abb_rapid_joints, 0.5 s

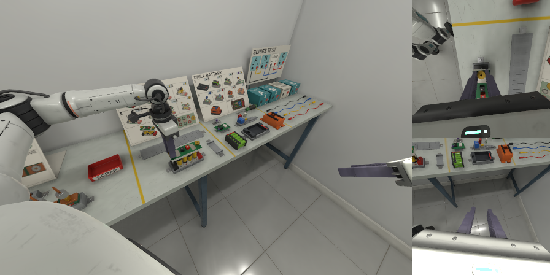R joints 80 62 -70 106 -95 66 4, 557 -226 183, 45 36 -82, 63 -77 0, 36. L joints 89 68 -88 106 -90 90 -168, 434 351 100, 0 0 -100, 44 90 0, 23. Torso joints 385. Base. Head 27 40. Camera 146 39 514, 68 35 -64, 46 -89 0
T_ROB_R: MoveAbsJ [79.6,61.5,-70.4,105.5,-94.5,66.4,3.9], vmax, fine, tool0;
T_ROB_R: g_MoveTo 35.7;
T_ROB_L: MoveAbsJ [88.5,67.9,-88.5,106.1,-90.4,90.1,-168.2], vmax, fine, tool0;
T_ROB_L: g_MoveTo 23.2;
Set_torso [385.4];
Set_base [0.0,0.0,0.0];
Set_head [27.1,39.9];

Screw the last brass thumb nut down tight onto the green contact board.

T_ROB_L: g_MoveTo 38.2;
Set_base [0.1,0.0,0.0];
Set_head [27.0,39.9];
